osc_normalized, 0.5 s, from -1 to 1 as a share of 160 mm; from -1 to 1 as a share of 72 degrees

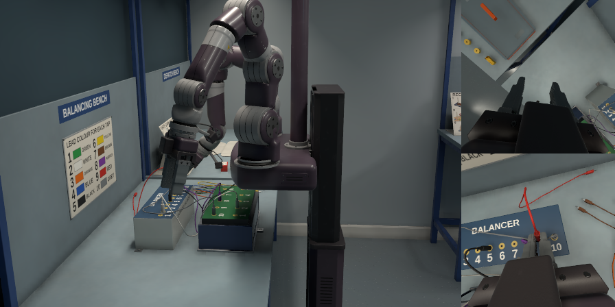R 376 -216 165, 63 1 -77, -1 -100 -2, 10. L 247 444 339, 21 14 -97, 58 -82 1, 50. Base. Camera -28 1541 696, 12 -96 -24, -99 -12 -2

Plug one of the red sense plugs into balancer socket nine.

[0.001, 0.003, -0.013, 0.000, 0.000, 0.000, 1.00, -0.002, 0.000, 0.000, 0.000, 0.000, 0.000, -0.07, 0.000, 0.000, 0.000]
